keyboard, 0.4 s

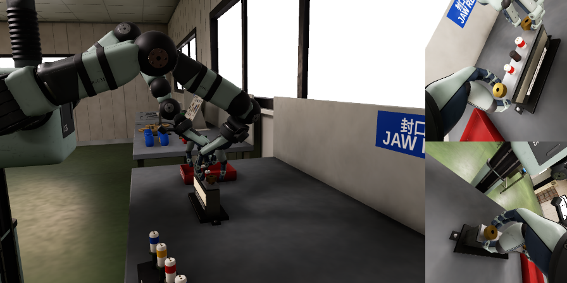R -8 251 835, 1 100 0, -98 1 20, 40, tips 12 15 105, 20 66 106, 5 67 105, -8 34 51. L -50 257 996, -1 100 2, -98 -1 20, 39, tips 13 -13 105, 20 -65 105, 5 -64 105, -8 -35 52. Base. Camera 1231, 0 18 98, 100 3 0

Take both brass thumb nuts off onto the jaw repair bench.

R> a2 e44 x1 middle 0 -1 0 ring 0 0 2 L> d1 s1 k1 e43 j1 ring 0 0 1
